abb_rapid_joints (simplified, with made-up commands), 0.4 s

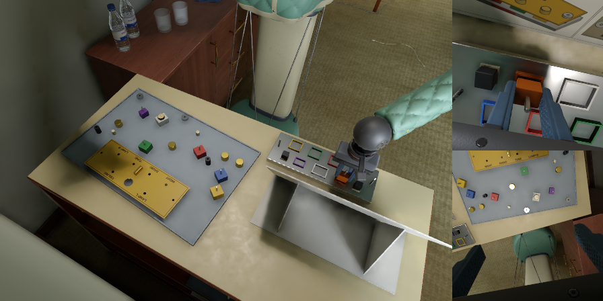R joints 115 35 -94 100 -68 97 -114, 736 -80 1364, 0 0 -100, 0 -100 0, 110. L joints 91 80 -117 114 79 -66 40, 595 534 876, 0 0 -100, 6 -100 0, 29. Torso joints 761. Camera 1184 457 1660, -49 -30 -82, -53 85 1
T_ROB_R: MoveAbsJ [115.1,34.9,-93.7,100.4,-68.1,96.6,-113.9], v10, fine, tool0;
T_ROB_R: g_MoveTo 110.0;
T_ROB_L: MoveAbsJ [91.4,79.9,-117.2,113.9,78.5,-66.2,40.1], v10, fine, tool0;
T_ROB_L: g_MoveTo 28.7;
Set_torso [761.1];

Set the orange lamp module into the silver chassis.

T_ROB_R: MoveAbsJ [115.1,34.9,-93.6,100.3,-68.1,96.7,-113.9], v10, fine, tool0;
T_ROB_L: MoveAbsJ [93.2,79.4,-119.9,113.5,78.6,-65.1,40.3], v30, fine, tool0;
T_ROB_L: g_MoveTo 0.7;
Set_torso [760.2];
